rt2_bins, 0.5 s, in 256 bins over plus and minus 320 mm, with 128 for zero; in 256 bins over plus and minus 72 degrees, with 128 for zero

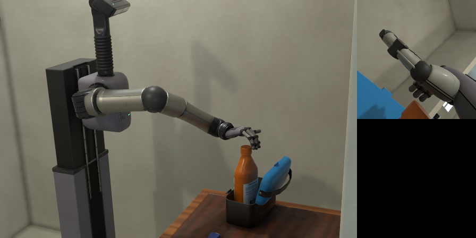R 655 -11 976, 70 -28 -66, 59 -29 75, 17, tips 100 23 44, 17 52 105, 3 51 105, -10 53 102. Camera 1109 -1562 1595, -41 86 -30, 91 42 -4

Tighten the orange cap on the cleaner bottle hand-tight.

0 127 132 119 128 128 159 202 128 128 128 128 128 128 128 128 128 128 128 128
